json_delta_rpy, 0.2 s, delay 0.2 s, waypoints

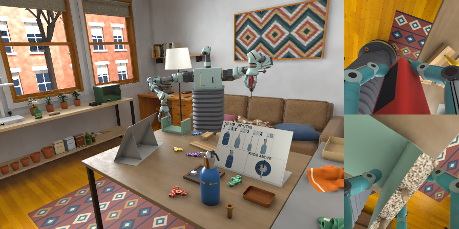R 323 -394 92, 0 0 -100, -40 -92 0, 70, tips 0 -43 146, 37 21 147, -37 22 147. L 422 390 420, 0 1 -100, 94 34 0, 38, tips 0 24 144, 18 -21 144, -30 -3 144. Base. Camera 2322 215 705, -93 -25 -26, -24 97 -7

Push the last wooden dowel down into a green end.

{"right": {"position": {"x": -27.9, "y": 12.6, "z": -31.8}, "rotation": {"roll": -0.2, "pitch": -0.4, "yaw": -0.4}, "thumb": {"thumb_x": 0.0, "thumb_y": -0.1, "thumb_z": -0.1}, "index": {"index_x": -0.3, "index_y": -0.4, "index_z": -0.2}, "middle": {"middle_x": 0.4, "middle_y": -0.2, "middle_z": -0.1}}, "left": {"position": {"x": 0.6, "y": -0.5, "z": 0.4}, "rotation": {"roll": 0.0, "pitch": 0.1, "yaw": 0.0}, "grip": 0.16, "thumb": {"thumb_x": 0.0, "thumb_y": -36.0, "thumb_z": -24.1}, "index": {"index_x": -40.8, "index_y": 30.3, "index_z": -41.0}, "middle": {"middle_x": 51.0, "middle_y": 17.0, "middle_z": -43.0}}, "base": {"forward": -0.1, "left": -0.2, "turn_left": 0.0}}
